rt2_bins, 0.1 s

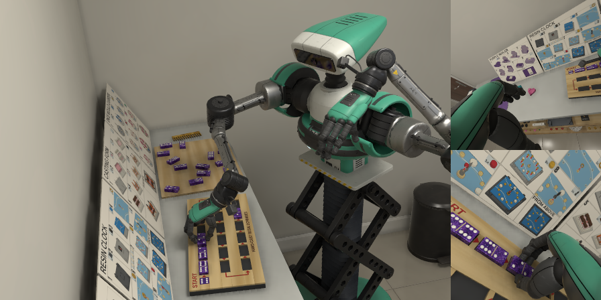R 568 -8 39, 2 -9 -100, 88 -47 6, 21, tips 16 29 124, 23 65 125, 6 65 125, -10 43 56, -22 42 51. L 340 333 419, 3 -1 -100, -100 -1 -3, 96, tips 15 12 123, 21 -106 124, 4 -106 125, -13 -107 122, -28 -104 102. Base. Camera 1133 1118 992, -46 -76 -46, -84 54 -7

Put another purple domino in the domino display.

0 128 128 128 134 128 128 239 128 128 128 128 128 128 128 128 128 128 128 128 128 128 128 128 128 128 128 128 128 0 128 128 128 128 128 128 128 128 128 128 128 128 128 128 128 128 128 128
